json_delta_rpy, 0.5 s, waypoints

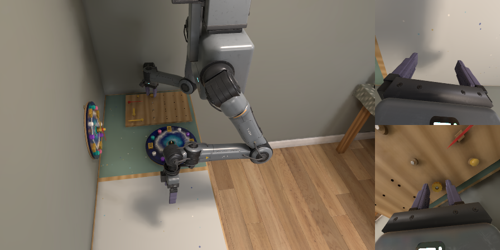R 284 -500 40, 0 1 -100, 87 -50 0, 41. L 246 348 171, 9 18 -98, -7 98 18, 94. Base. Camera 296 986 1233, -13 -69 -71, -99 15 3

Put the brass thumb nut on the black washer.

{"right": {"position": {"x": -0.6, "y": 0.9, "z": -4.1}, "rotation": {"roll": -0.2, "pitch": 0.0, "yaw": -0.1}, "grip": 0.01}, "left": {"position": {"x": -0.2, "y": -0.1, "z": -0.1}}}
